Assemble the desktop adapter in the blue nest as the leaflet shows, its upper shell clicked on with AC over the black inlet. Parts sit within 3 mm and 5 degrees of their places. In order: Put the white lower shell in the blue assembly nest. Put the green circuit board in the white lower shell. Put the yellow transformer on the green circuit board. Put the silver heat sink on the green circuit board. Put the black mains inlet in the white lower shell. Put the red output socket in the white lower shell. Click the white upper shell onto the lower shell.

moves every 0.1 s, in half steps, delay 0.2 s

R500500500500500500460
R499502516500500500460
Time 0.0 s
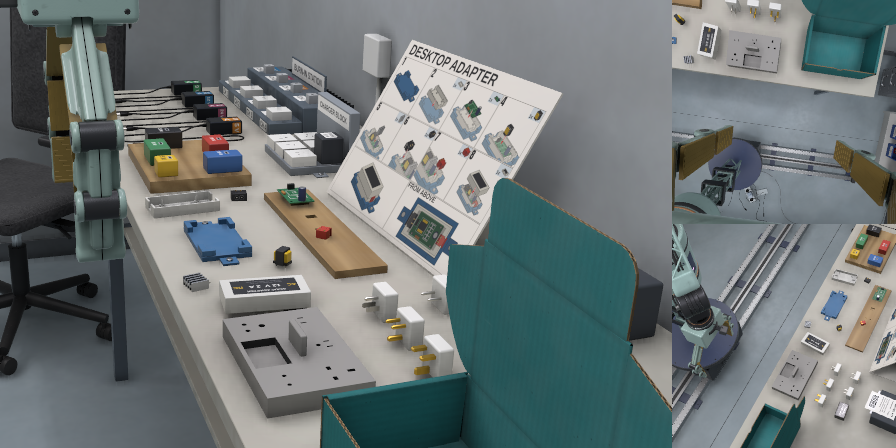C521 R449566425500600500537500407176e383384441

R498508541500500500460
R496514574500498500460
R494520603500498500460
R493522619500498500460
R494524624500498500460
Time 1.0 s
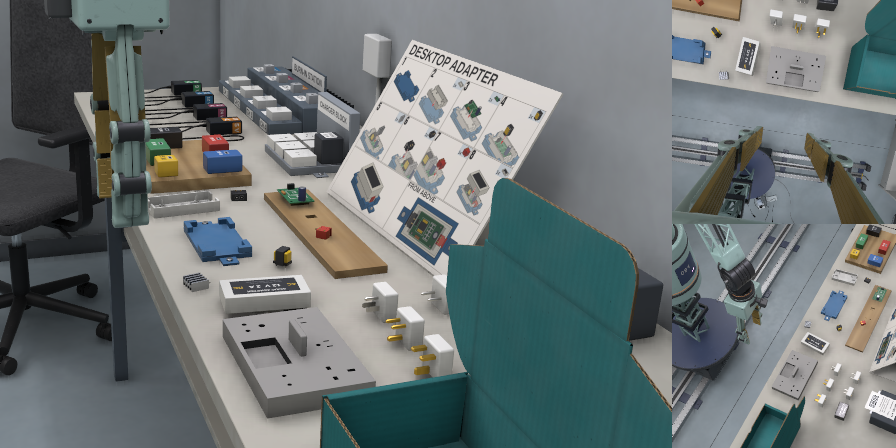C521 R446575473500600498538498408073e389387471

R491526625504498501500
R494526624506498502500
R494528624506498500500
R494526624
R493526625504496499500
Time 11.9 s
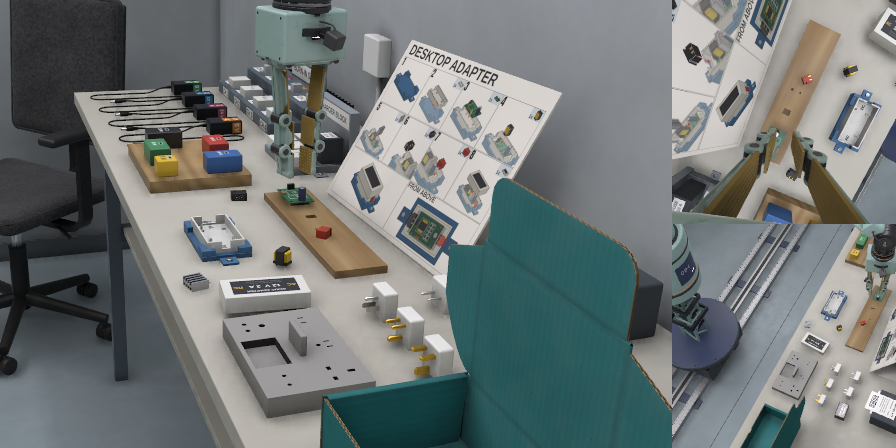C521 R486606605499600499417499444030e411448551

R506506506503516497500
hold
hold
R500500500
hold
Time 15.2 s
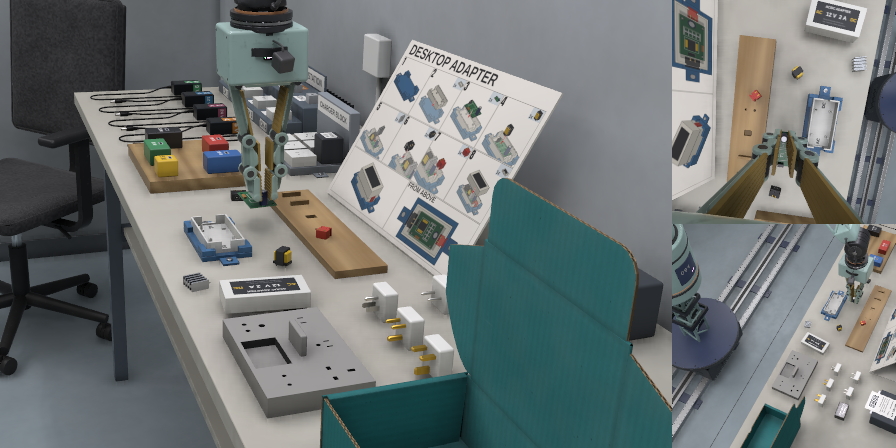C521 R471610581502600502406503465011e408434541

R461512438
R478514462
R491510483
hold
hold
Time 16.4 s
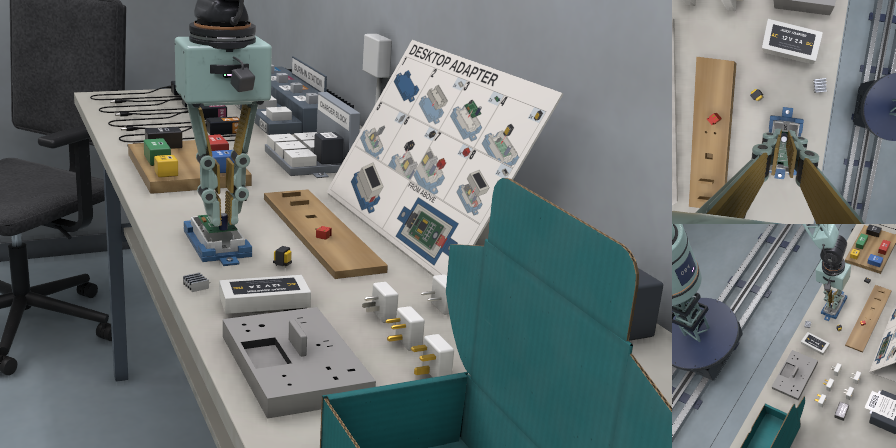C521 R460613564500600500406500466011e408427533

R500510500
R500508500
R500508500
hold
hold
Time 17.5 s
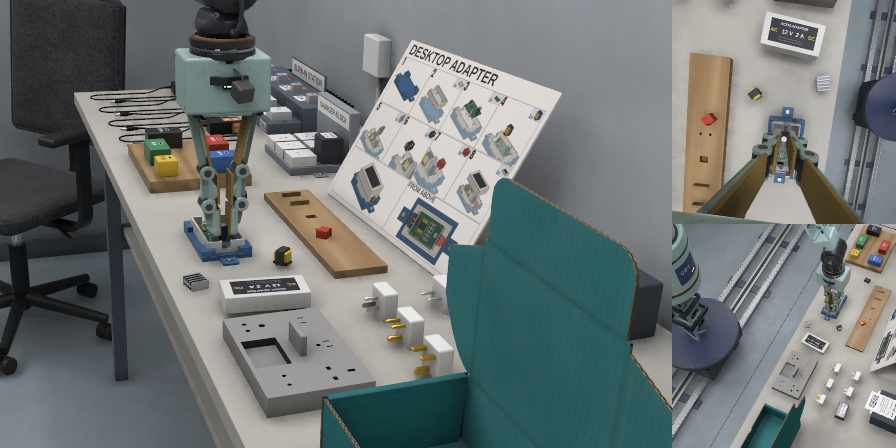C521 R460617564500600500406500466011e410430534

hold
hold
R500500500501500498510
hold
hold
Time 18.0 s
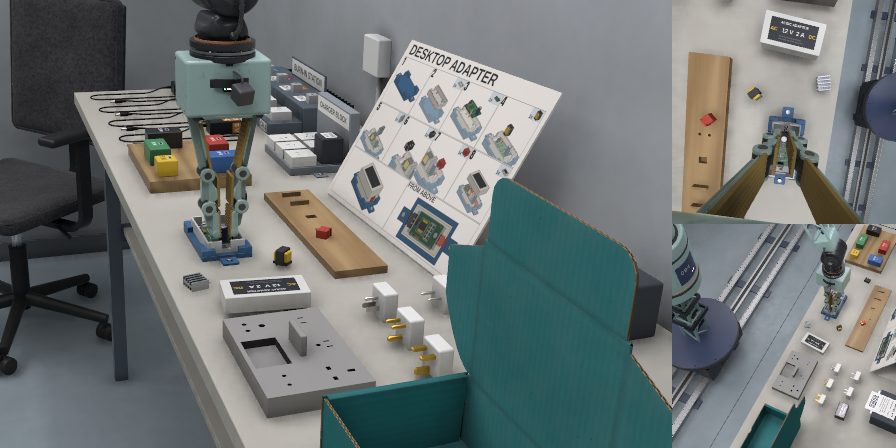C521 R460617564500600500406500466011e410430534

hold
hold
hold
hold
hold
R502482499
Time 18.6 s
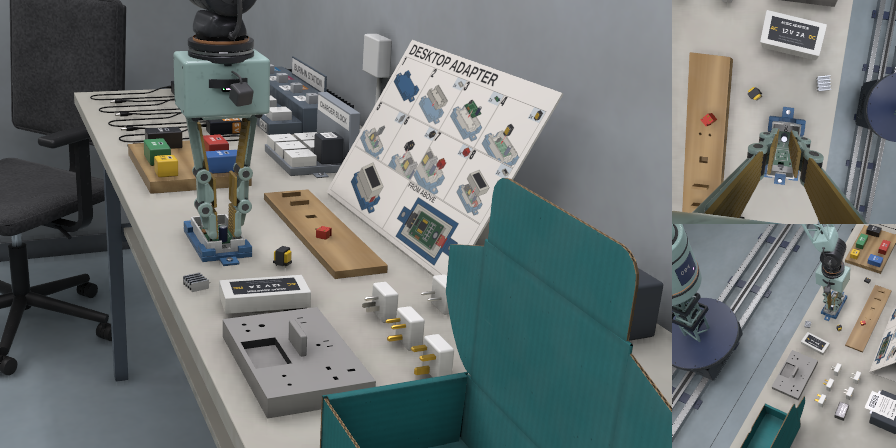C521 R460617564501600500406501466021e410430534

R507466496500494500517
R523464486500476500500
R544476478499458502500
R562486469499444502500
R571492461500434500500
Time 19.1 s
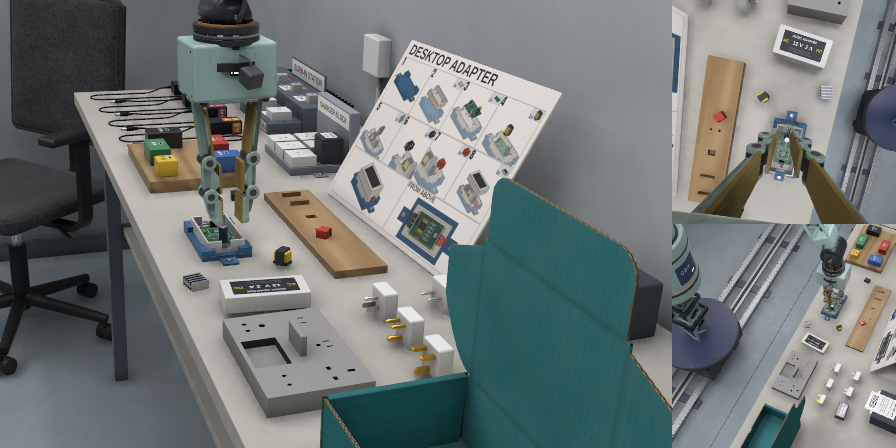C521 R464611562501600500411501454032e408426532

R568500462500436500500
R560506468498444499500
R542510477499458498500
R526514485499474496500
R512510493499488496500
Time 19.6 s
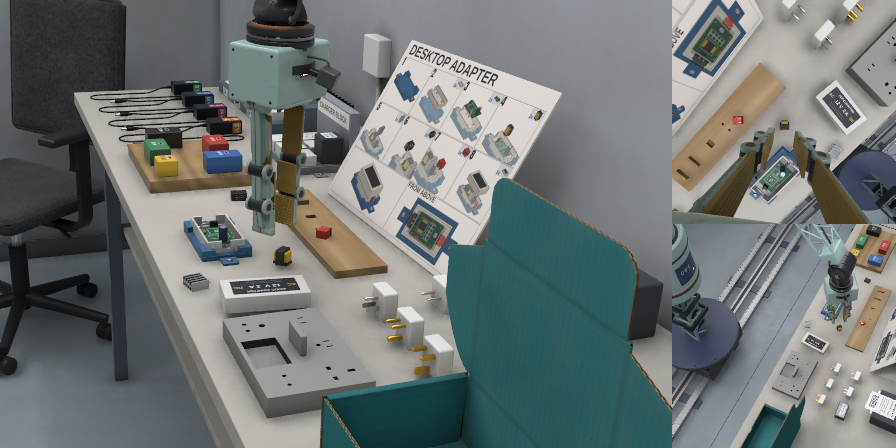C521 R481610553499600500448499414038e416431523

hold
hold
hold
hold
R499512502500498500500
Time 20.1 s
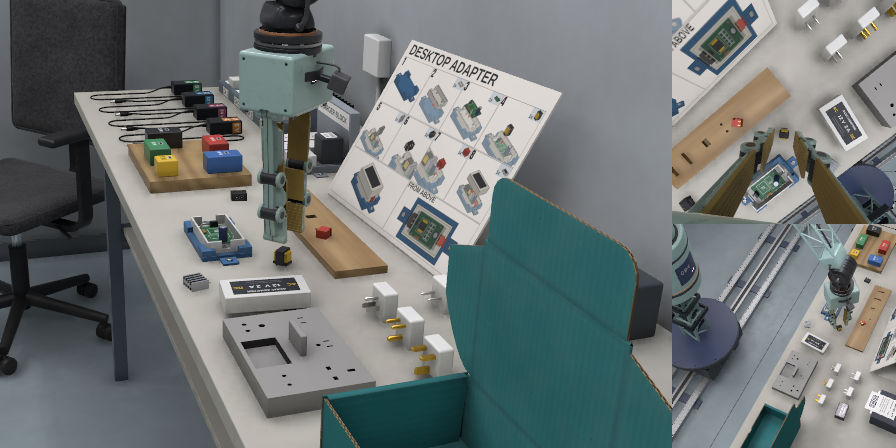C521 R483612551500600500456500410038e418433522

R498524501500494500500
R498532501
R498528499
R500524500
R500516500
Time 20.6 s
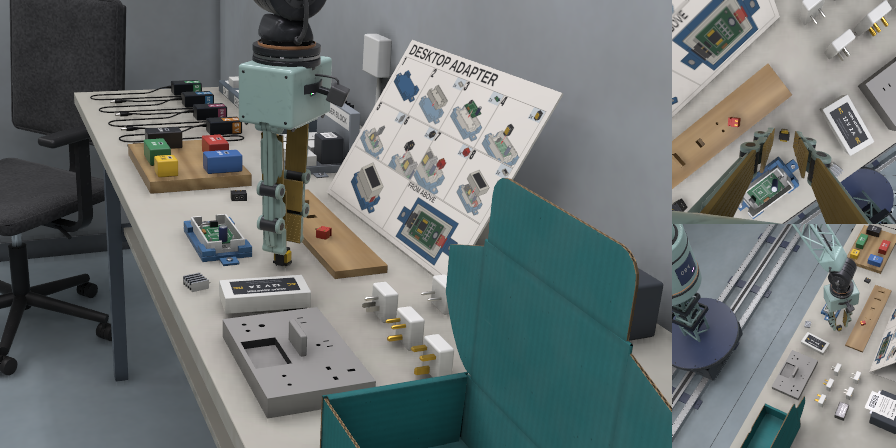C521 R483618552500600500458500409038e420437523

hold
R500500500
hold
R500500500500500500477
hold
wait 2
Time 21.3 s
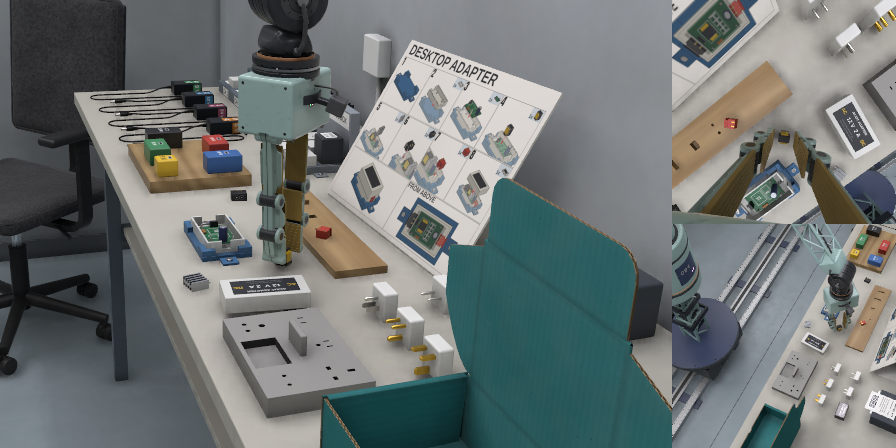C521 R483620552500600500458500409038e421439524

hold
hold
hold
R500500500500500500494
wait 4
R497474503500496500500
R491448510500490500500
R467432527500472500500
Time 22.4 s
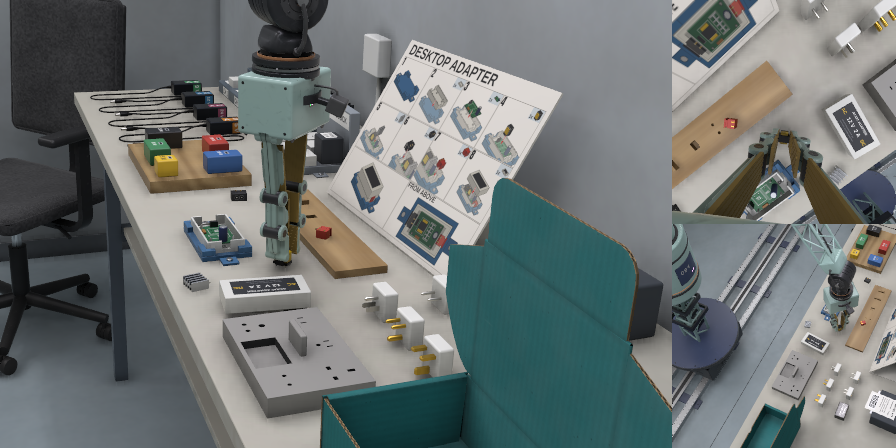C521 R483620552500600500458500409020e421439524

R442442547499450502500
R420462563498432501500
R413482572498422501500
R421510566499430504500
R438524552499446504500
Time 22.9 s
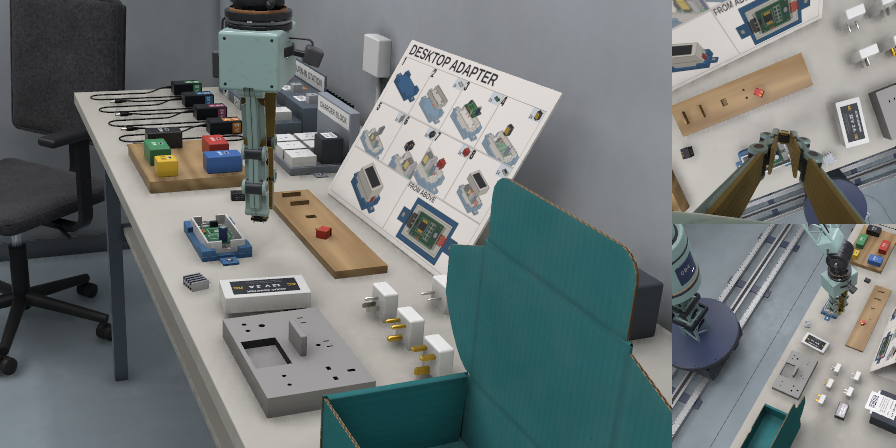C521 R471606561502600500493501400020e409425528

R463532533501466504500
R481530515503482503500
R494518505
hold
R500500500500500500500
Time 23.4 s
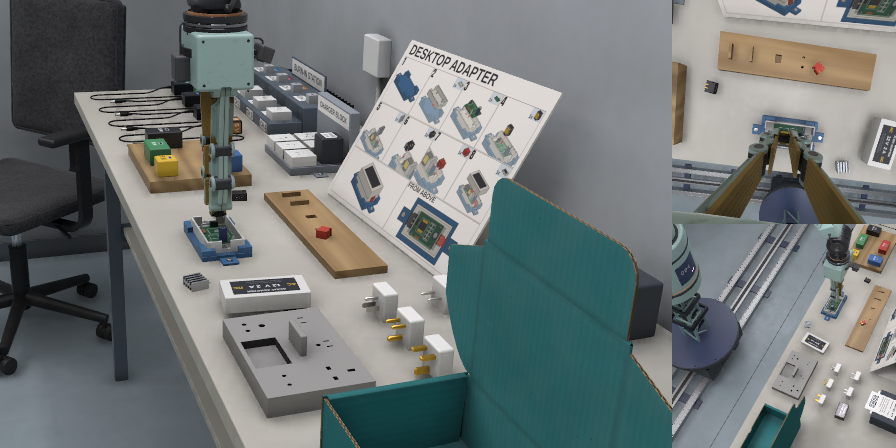C521 R457611573501600499537499407020e404426539

hold
hold
hold
hold
R501512498
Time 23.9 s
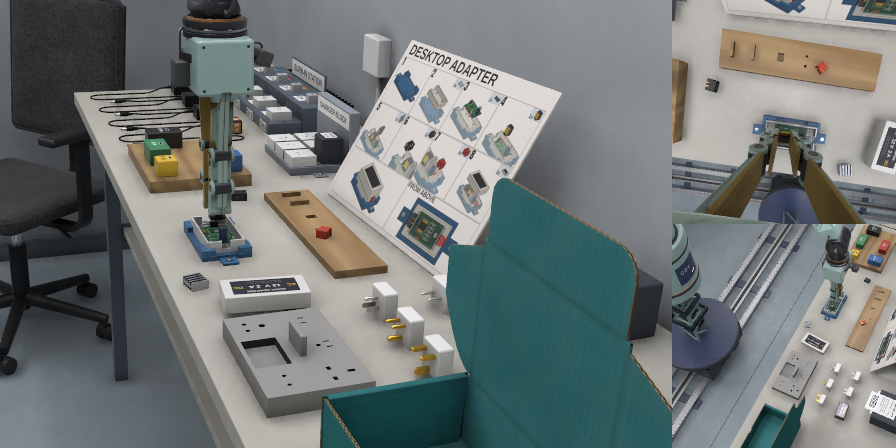C521 R457612573500600500537500407020e404427539

R499522498500502500500
R500520500
R500510500
R500508500
R500510500
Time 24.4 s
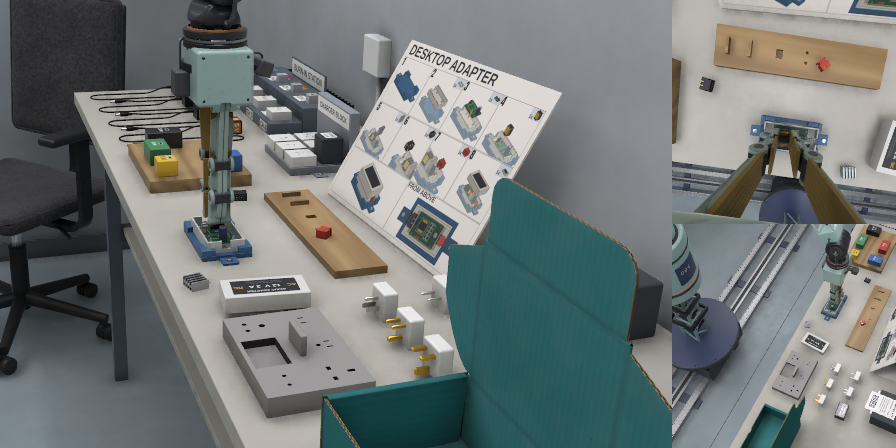C521 R457615573500600500536500407020e406429540

R500506500
hold
hold
R500500500500500500510
R500500500500500500508
hold
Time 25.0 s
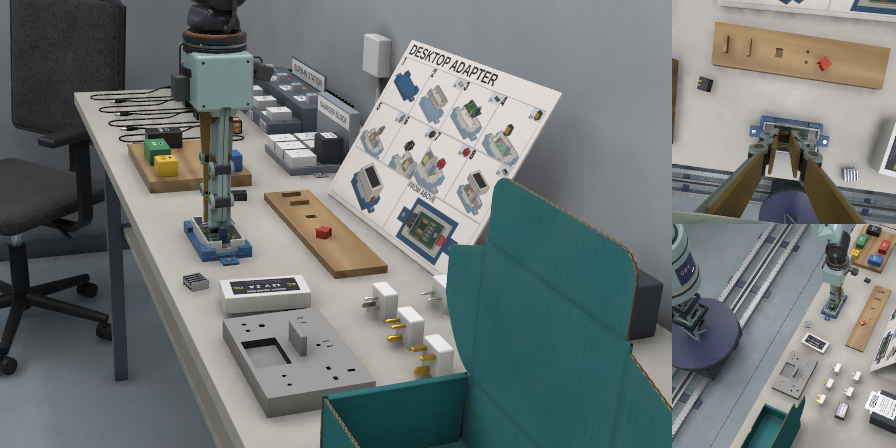C521 R457617573500600500536500407020e406430540

hold
hold
hold
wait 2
R501478496500500500518
R502458488500498500500
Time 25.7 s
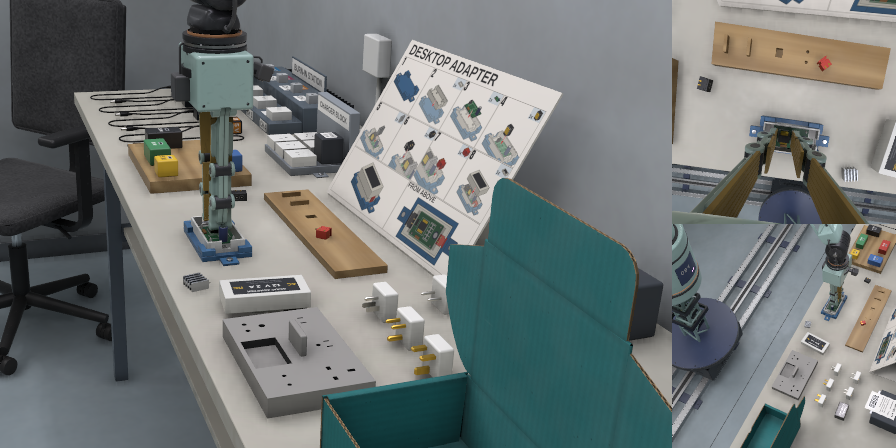C521 R457617573500600500536500407028e406430540

R507450458500494500500
R514458427499488502500
R523472398499484502500
R523486386499482502500
R523502392499482502500
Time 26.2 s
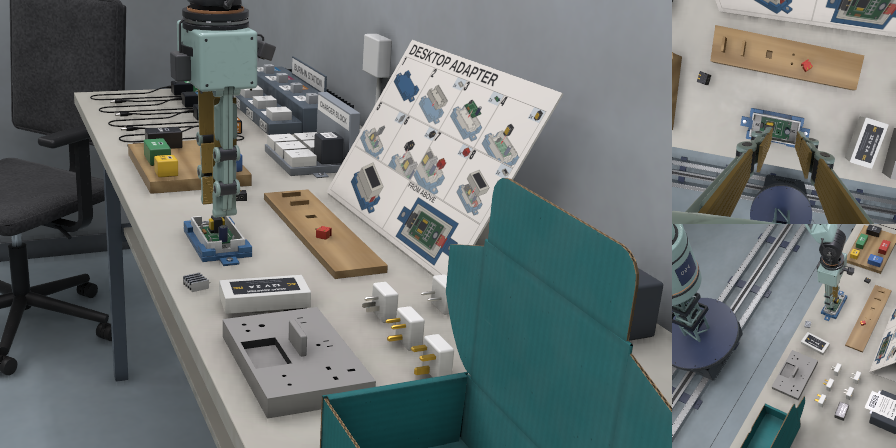C521 R459606558501600500544500410046e406421528

R519512405498484501500
R513520437498490499500
R506522466496494499500
R500514485
hold
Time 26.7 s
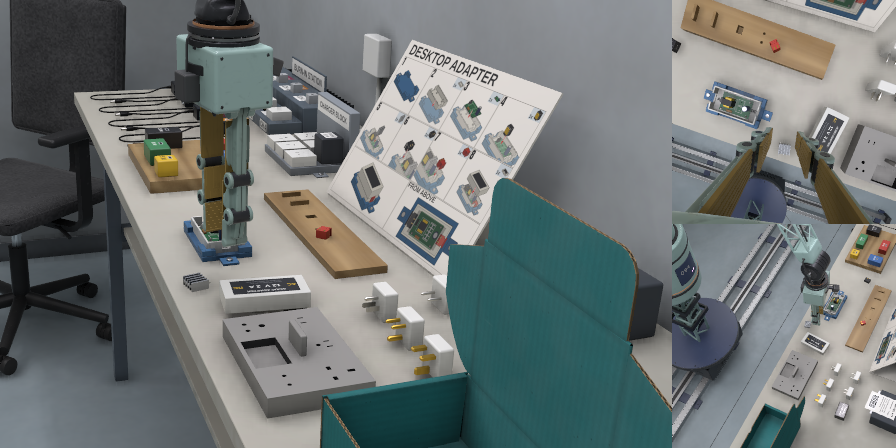C521 R464609538500600502554502416046e412420515

hold
R501500502
hold
hold
hold
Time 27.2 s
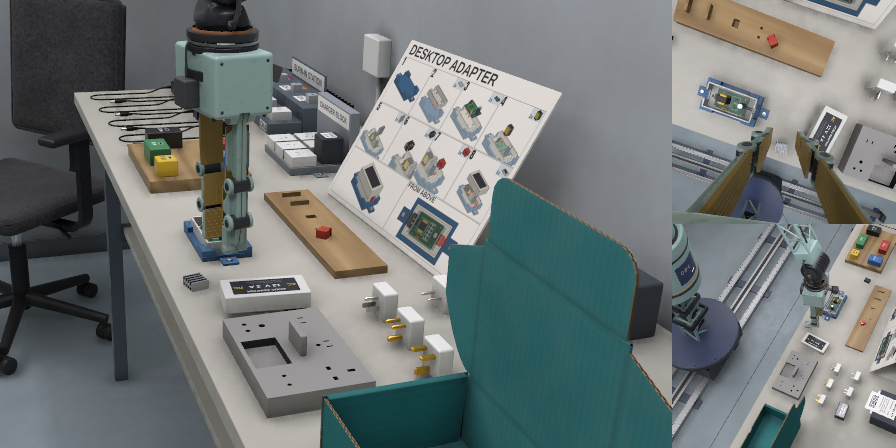C521 R464610537500600500555500416046e412421515

R477508485
R458518473
R460524473
R472526481
R486516490
R495504496
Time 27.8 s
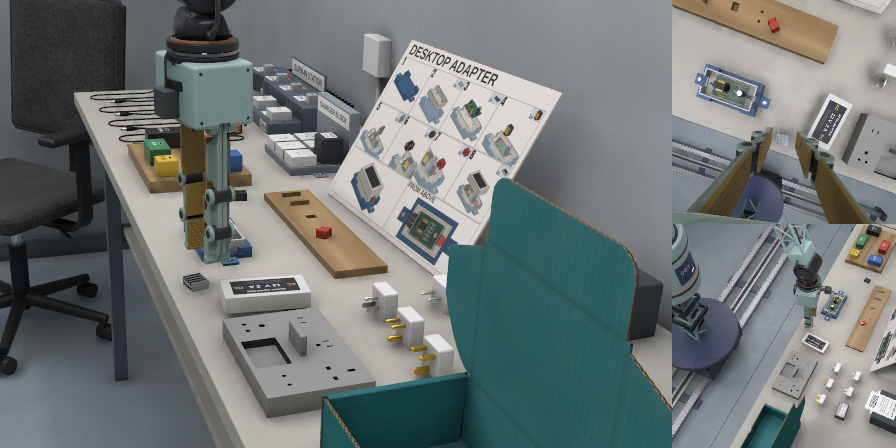C521 R457613533501600500555500416046e413421514

hold
hold
hold
R498514499
R498526499500498500500
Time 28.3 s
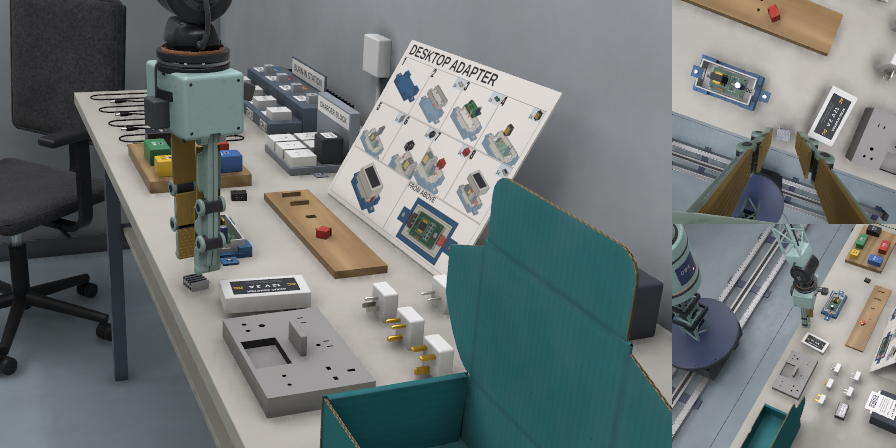C521 R455615531500600500555500416046e413422514

R498532499
R498526499
R500520500
R500514500
hold
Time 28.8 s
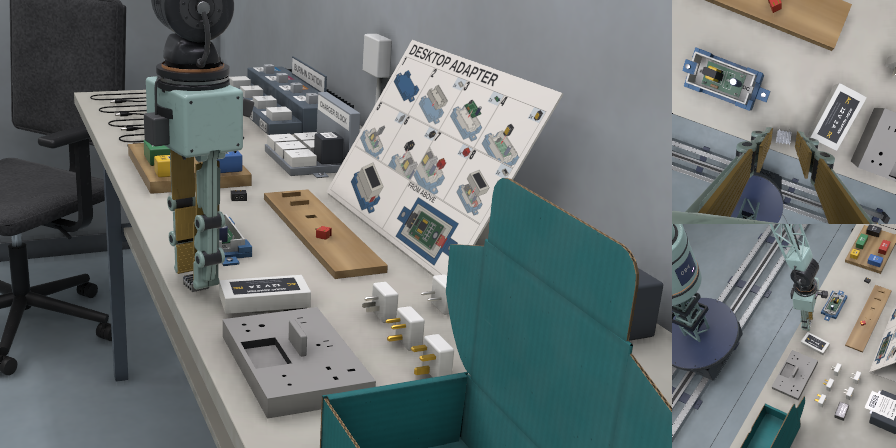C521 R455622531500600500556500417046e417427516

hold
R500500500500500500476
hold
hold
hold
hold
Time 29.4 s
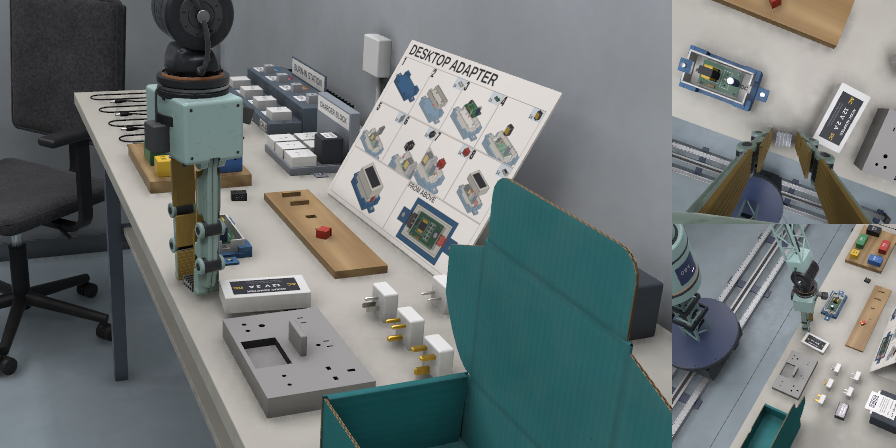C521 R455623531500600500556500417043e417428516

hold
hold
R500500500500500500493
R500500500500500500504
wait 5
R500486500500496500500
R500474500500490500500
R502474501500470500500
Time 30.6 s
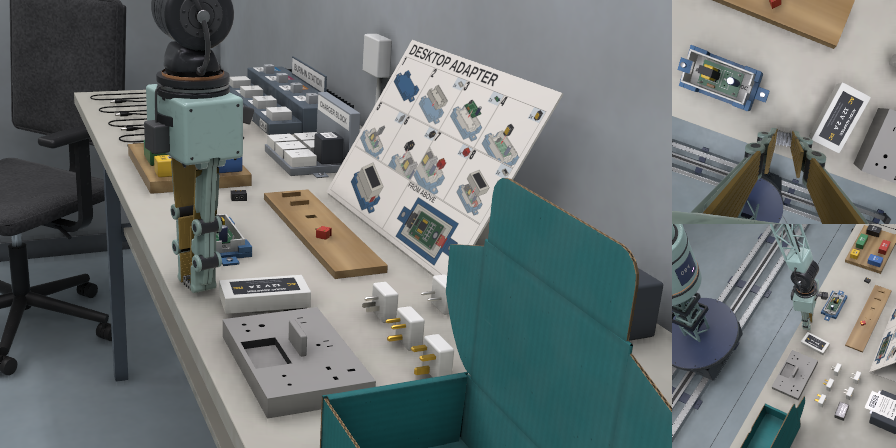C521 R455623531500600500556500417027e417428516

R506484502499448502500
R506490502499432502500
R505492504500424500500
R505496504501420498500
R505498504500420500500
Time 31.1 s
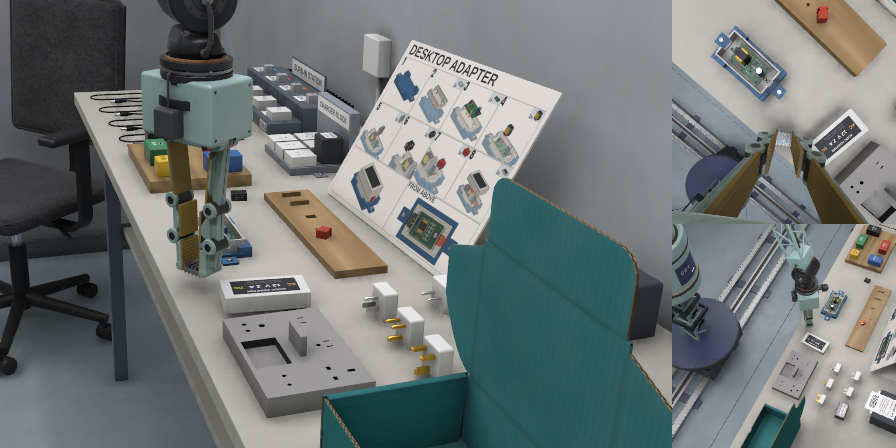C521 R456618532500600500586500449027e415424515

R506500502500422500500
R506502502500422500500
R506506502500424500500
R505508504500430500500
R503510503500448500500
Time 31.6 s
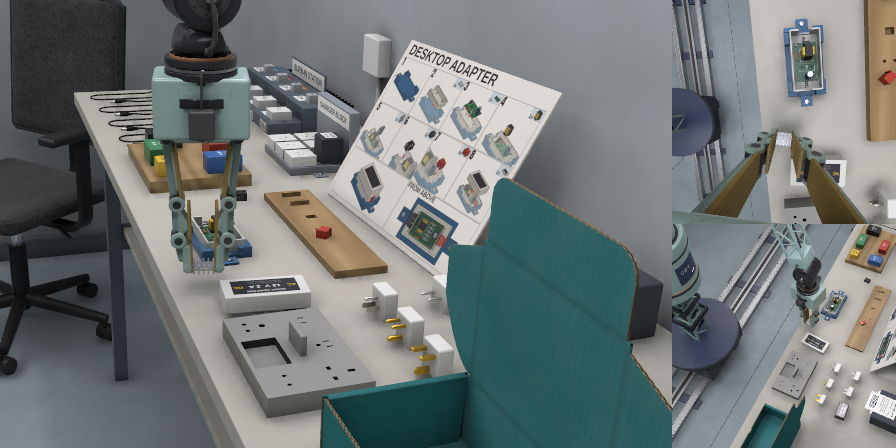C521 R457617532500600500598500522027e415424515

R502510501501468498500
R500514500501484498500
R500518500
R500516500500498500500
R500510500
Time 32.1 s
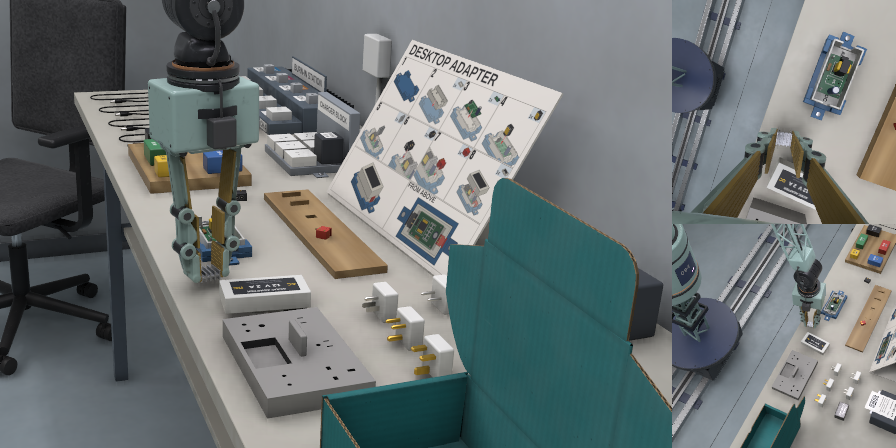C521 R458621533500600500584500555027e416426516

R500504500
R500502500
hold
hold
R500500500500500500512
hold
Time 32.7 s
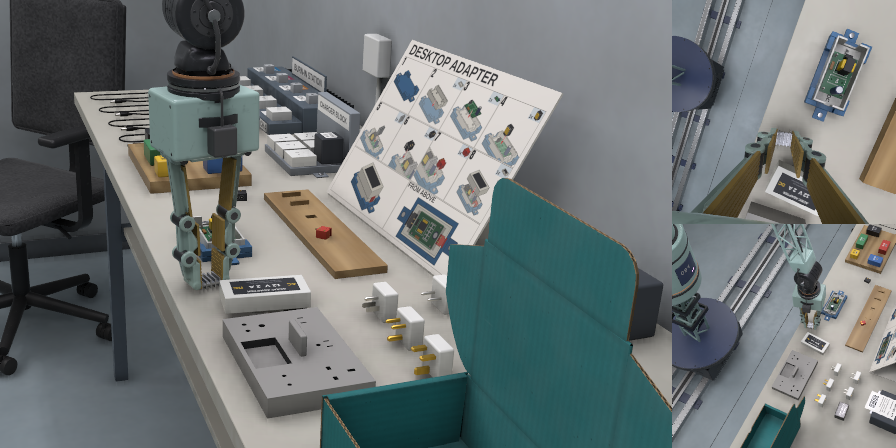C521 R458623533500600500583500555027e418428516

hold
hold
hold
hold
R501472498501500502506
R501448496505500504500
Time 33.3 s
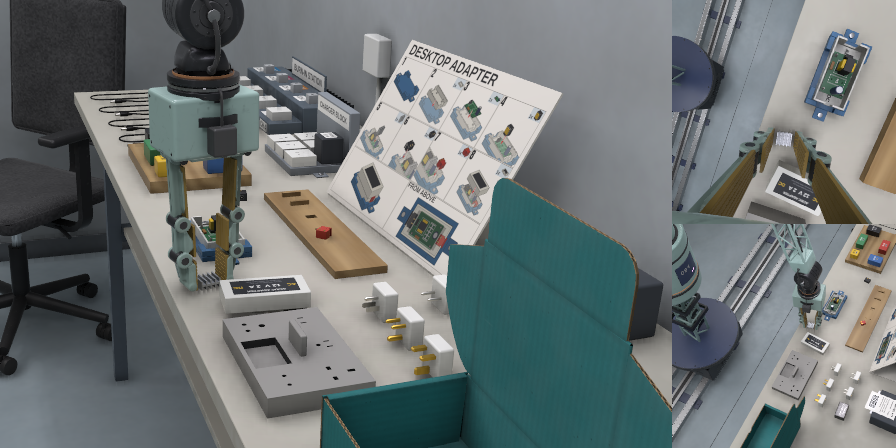C521 R458623533500600500583500555039e418428516

R505452491512500508500
R508476488519500514500
R510488486522498517500
R510486486524498516500
R510496486523500513500
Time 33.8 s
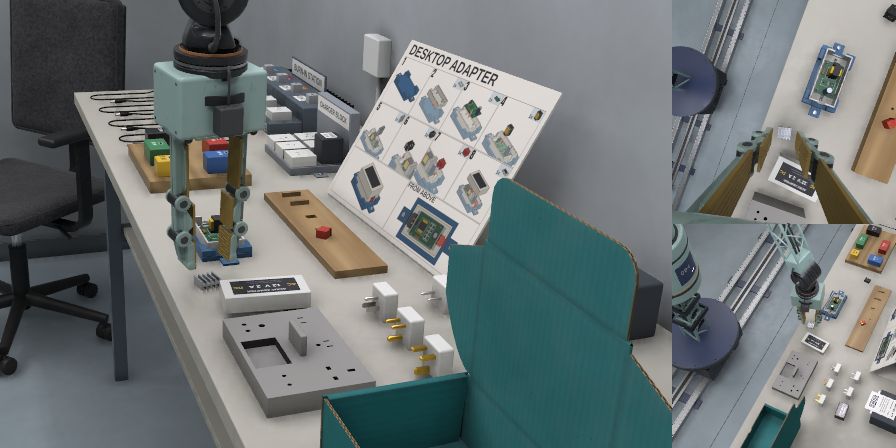C521 R459614531493599509583501555045e418423505

R510512486521500513500
R508516494516500509500
R503508497
hold
hold
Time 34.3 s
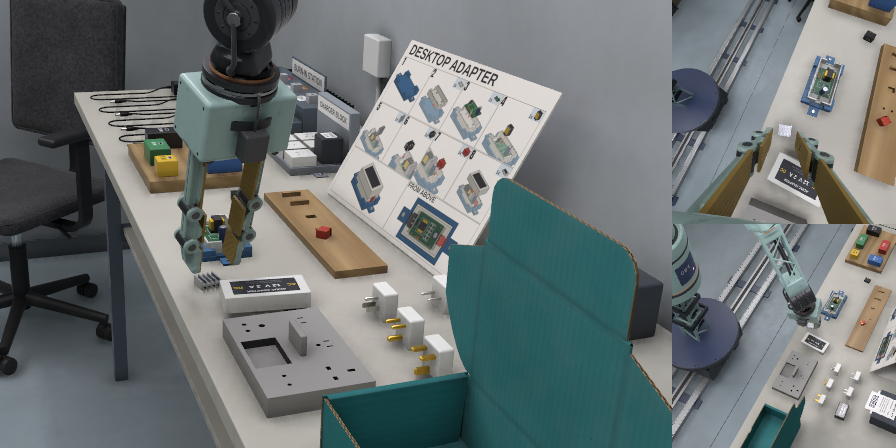C521 R461614528483595525583500556045e424428495

hold
hold
R502514501
R502528499500502500500
R502532499
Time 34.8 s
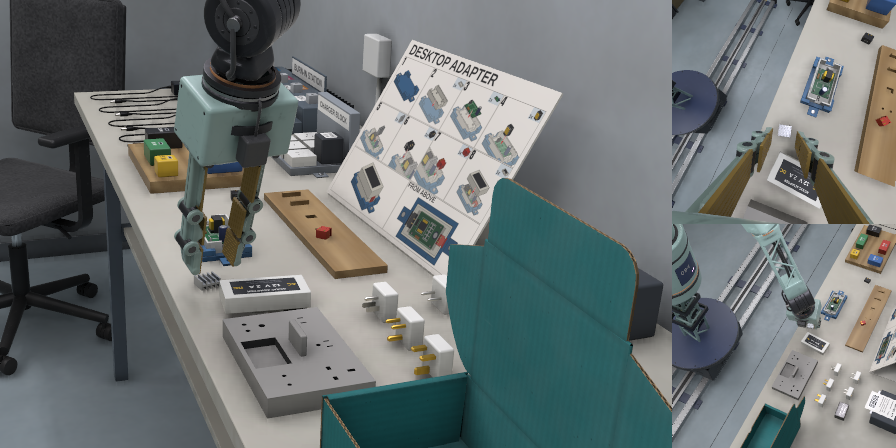C521 R461614528483595526583500556045e425429495

R501528498
R500522500500500500500
R500516500
hold
hold
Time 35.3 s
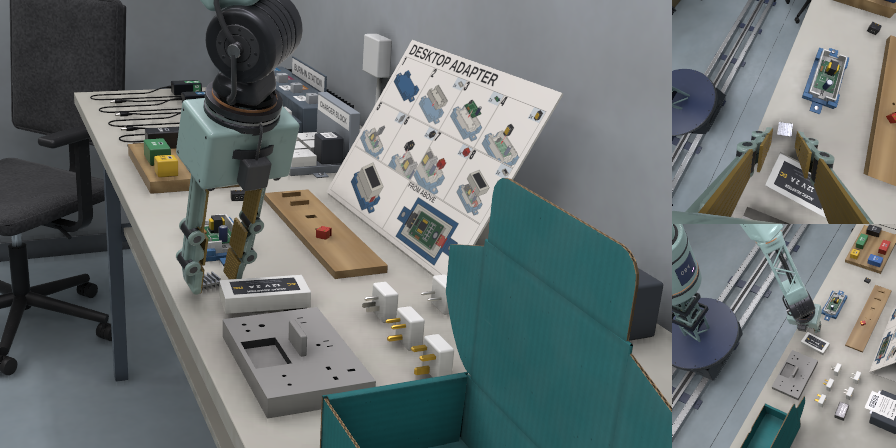C521 R462622528483595526583500555045e428434495

hold
R500500500500500500472
hold
hold
hold
hold
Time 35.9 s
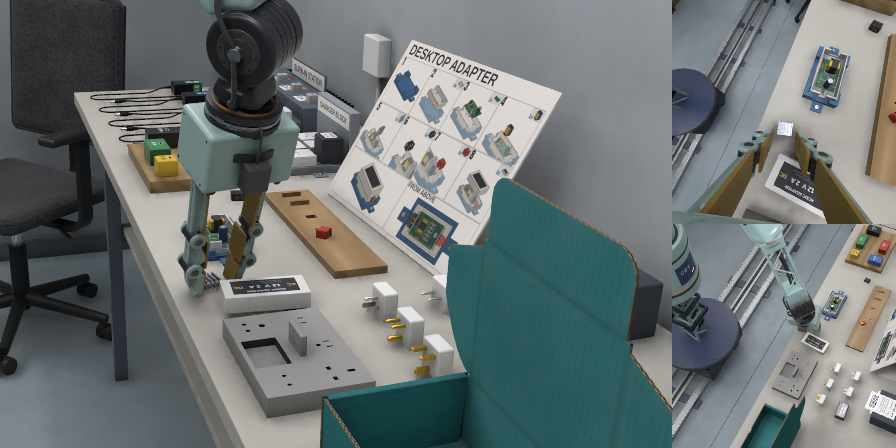C521 R462622528483595526583500555029e428435495

hold
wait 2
R499476504498500499500
R498454508495502496500
R495452515486502491500
R495468524479502487500
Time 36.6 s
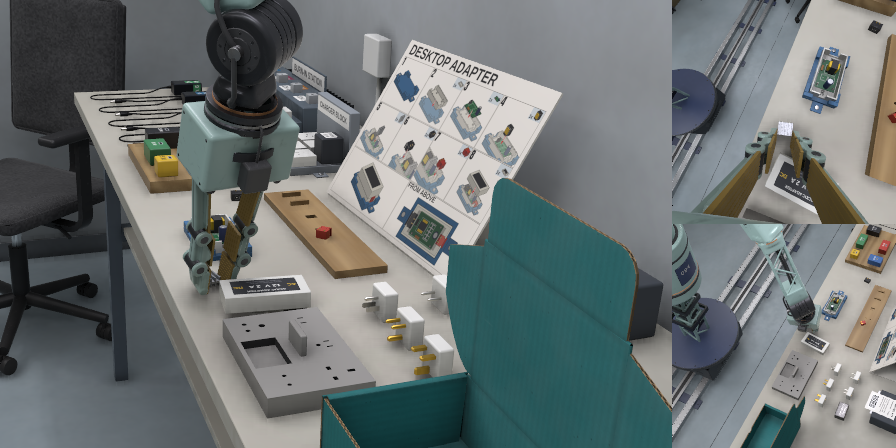C521 R462621528483595526584500555026e427433495

R495474530474502488500
R495472530473504485500
R498474529473504485500
R496482528475502486500
R496488528477502487500
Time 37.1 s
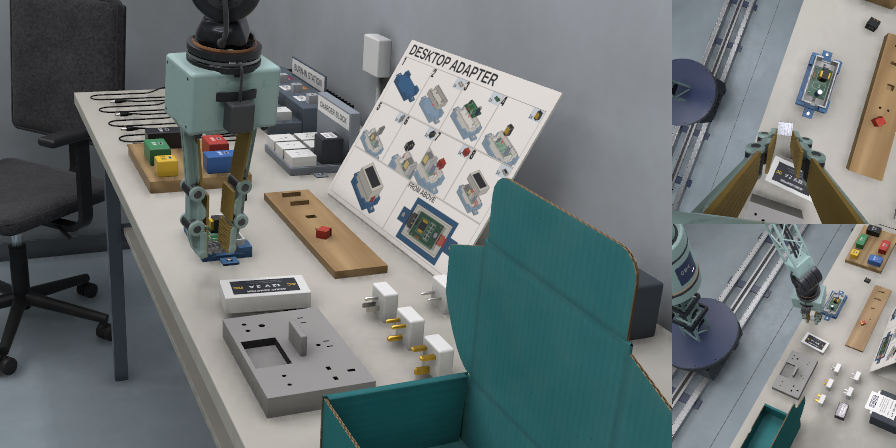C521 R460610534495600507586500552026e413420511

R498492529477504487500
R498492529475504486500
R498494529475502486500
R496494528475502486500
R495494530474504484500
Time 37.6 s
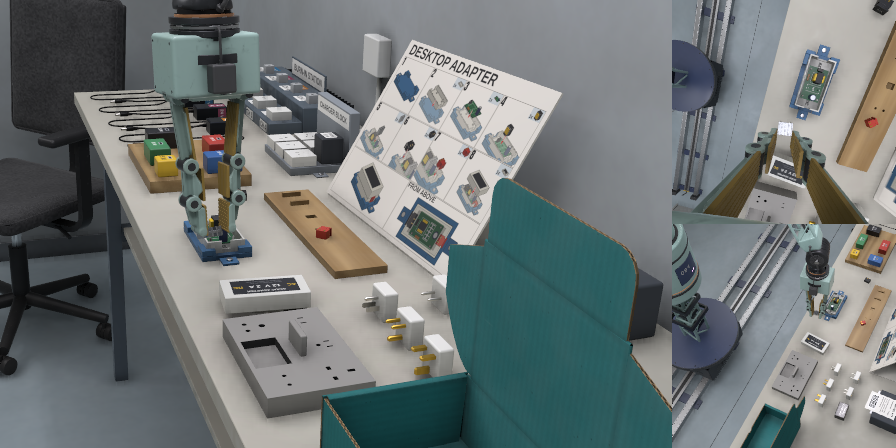C521 R459607541506599489587500549026e406418525

R497494539464506481500
R496496549455506476500
R496498555449506474500
R496500555450506472500
R496504553451506475500
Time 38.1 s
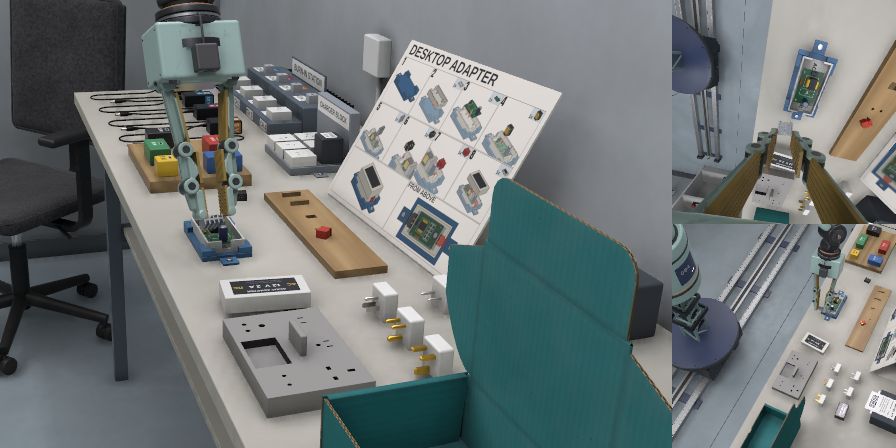C521 R458605552520588458589501545026e395430554

R495508551451504477500
R496510549451504477500
R497512545455504478500
R496514541456502480500
R495516536462502482500
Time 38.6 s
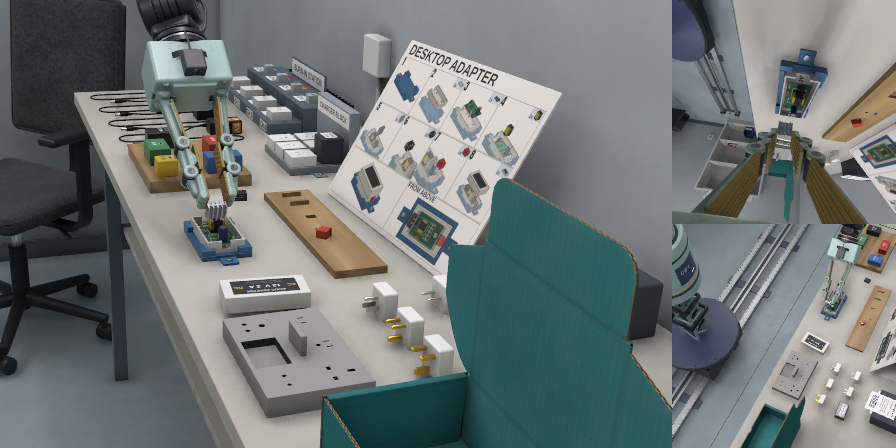C521 R457606564530561427592501539026e390454578

R496516528469500484500
R497514516478500491500
R498510506
hold
hold
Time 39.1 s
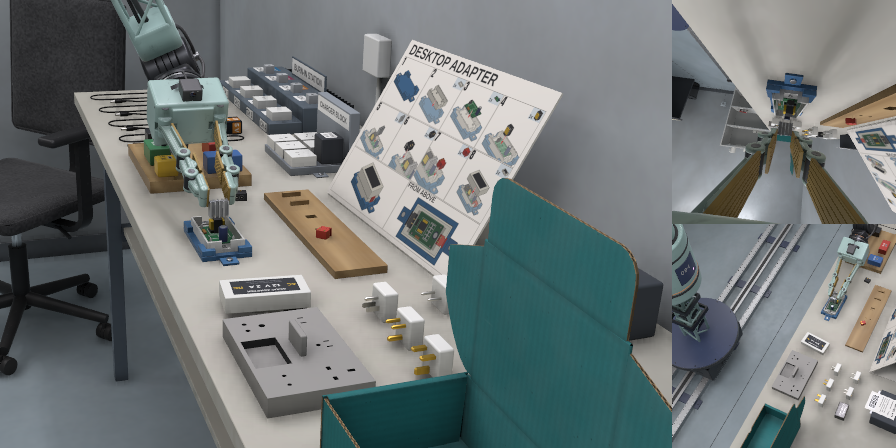C521 R456609573534533412593500536026e386485592

hold
R500500500500500500500
hold
hold
R500512500
R502524501500502500500
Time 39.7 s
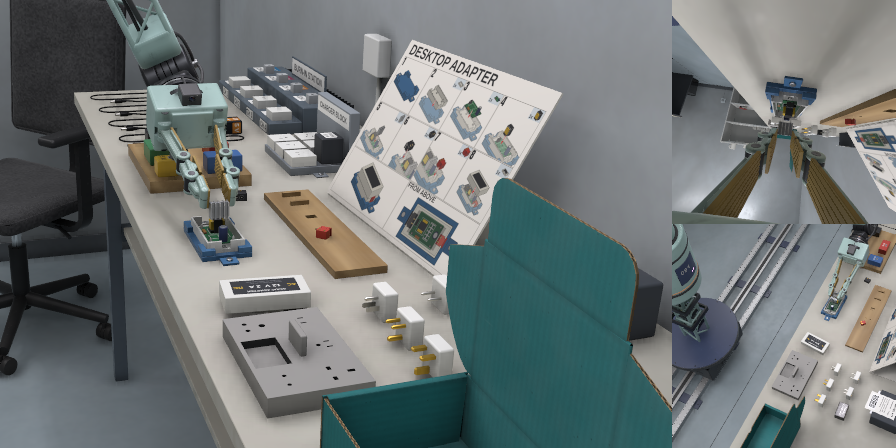C521 R456609573534531411593500536026e386487593

R502526501
R502522501
R500514500
R500510500
R500506500
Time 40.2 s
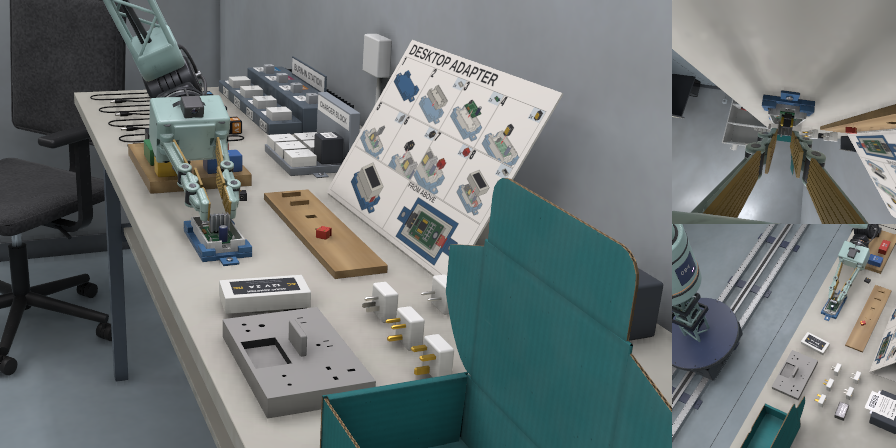C521 R456615573533531411594500535026e387492593

R500506500
hold
R500504500
R500502500
hold
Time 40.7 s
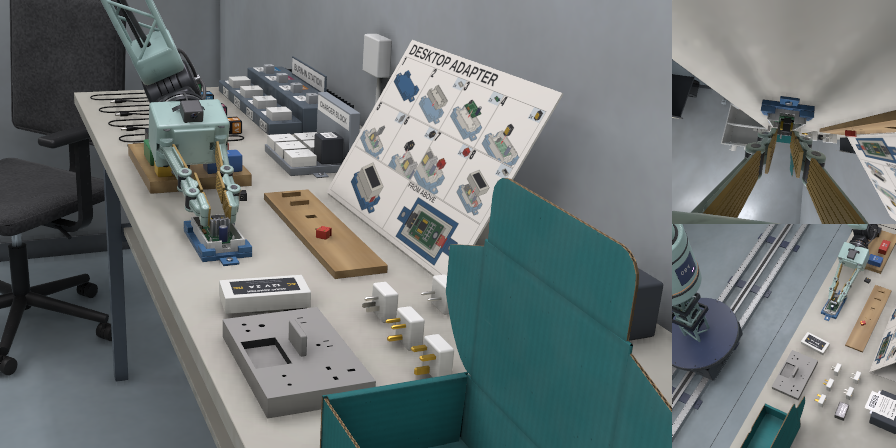C521 R456616573534531411594500535026e387493593

hold
R500502500
hold
R500502500
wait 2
R500500500500500500510
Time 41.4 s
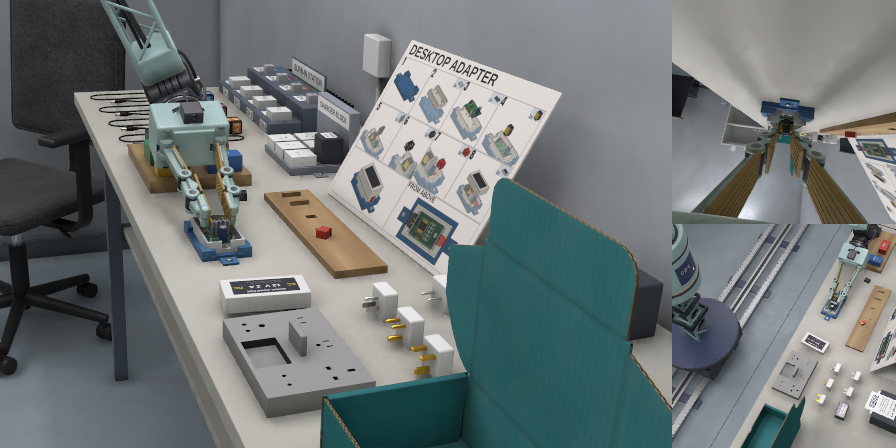C521 R456617573534531411594500535026e387494593

R500500500500500500506
hold
hold
hold
hold
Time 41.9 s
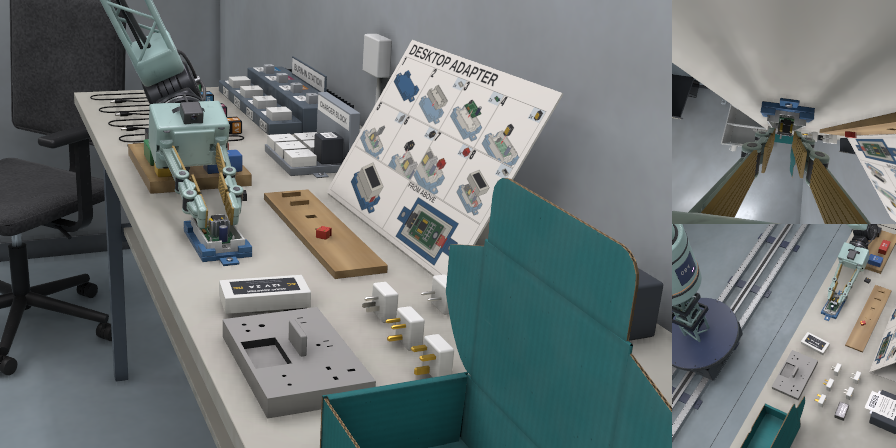C521 R456617573534531411594500535033e387494593

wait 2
R500480500
R500464500
R500466506504500501500
R502480515509502505500
R503490532522504509500
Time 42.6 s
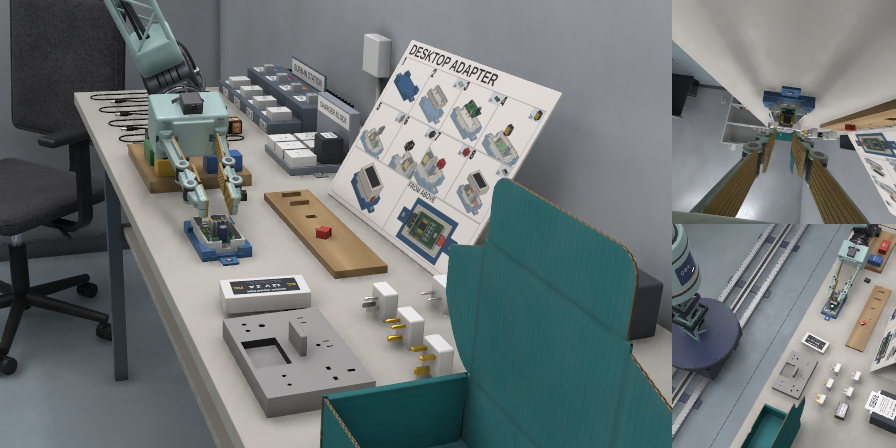C521 R456612573534531411593500536033e387490593

R503494551536506513511
R505496573553508518500
R508498590566510522500
R509496599576510525500
R510502604580510525500
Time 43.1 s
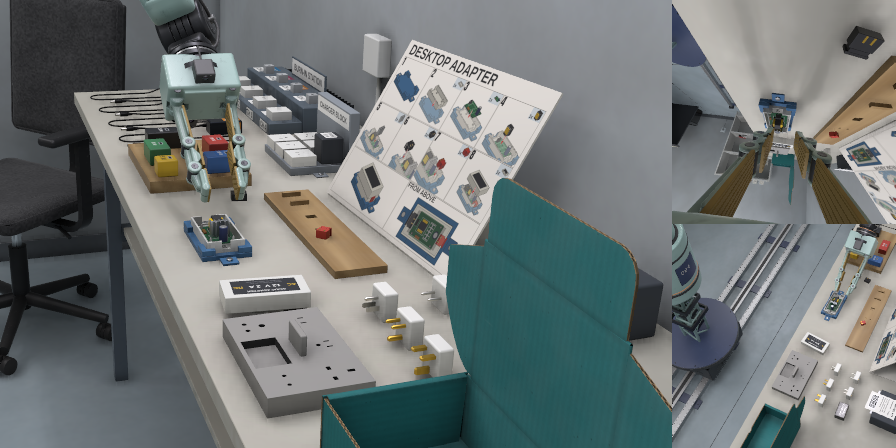C521 R457610589523565428595500530044e387469587

R509506599581510523500
R510506591578510520500
R508508576568508517500
R509512559555506513500
R505516539539504510500
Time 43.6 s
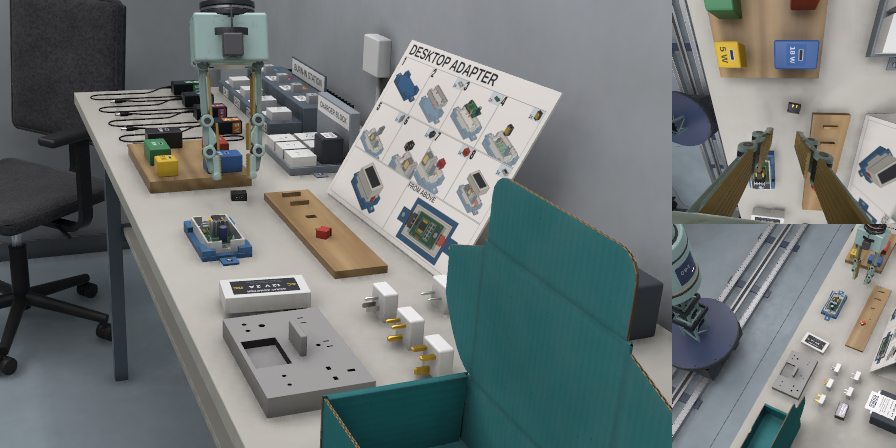C521 R459611615505598480597500523044e395448570

R504514522525504506500
R501508509
R501502502508500502500
hold
hold
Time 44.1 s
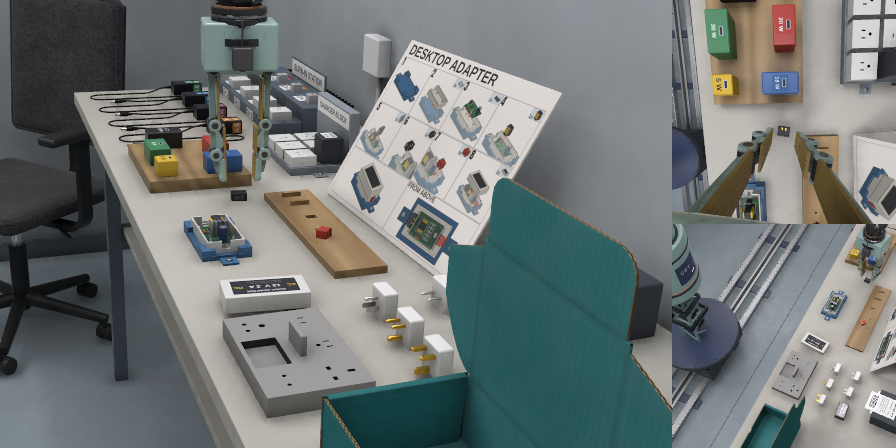C521 R460614621501600499598500520044e398447565

hold
hold
hold
R498520499
R498538499
R498538501
